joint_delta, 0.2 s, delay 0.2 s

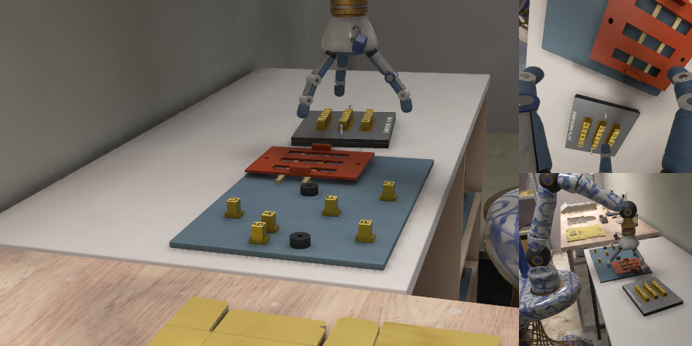R joints -1 16 -17 106 6 59 -13, 465 -100 86, 0 1 -100, 99 -11 -1, 142, tips 0 -96 138, 83 48 138, -82 48 138. Torso joints 461. Base. Camera 165 1185 395, 32 -90 -31, -94 -33 -3

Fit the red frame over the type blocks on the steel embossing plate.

R406476554540480476592500t500500500i500499500m500500500 B500500500
